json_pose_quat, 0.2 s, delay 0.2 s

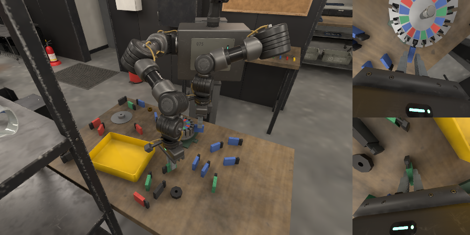R 626 -166 27, 1 0 -100, -77 -64 -1, 11. L 426 -51 87, 0 0 -100, -100 3 0, 19. Base. Camera 1118 -101 641, -80 -7 -60, -8 100 -1
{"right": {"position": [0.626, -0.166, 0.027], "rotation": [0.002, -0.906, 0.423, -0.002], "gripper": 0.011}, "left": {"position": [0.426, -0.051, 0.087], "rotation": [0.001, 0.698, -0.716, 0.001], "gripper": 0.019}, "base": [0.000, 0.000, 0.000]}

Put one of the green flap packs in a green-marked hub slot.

{"right": {"position": [0.626, -0.166, 0.031], "gripper": 0.000}, "left": {"position": [0.439, -0.002, 0.161], "rotation": [0.001, 0.710, -0.704, 0.002], "gripper": 0.022}}
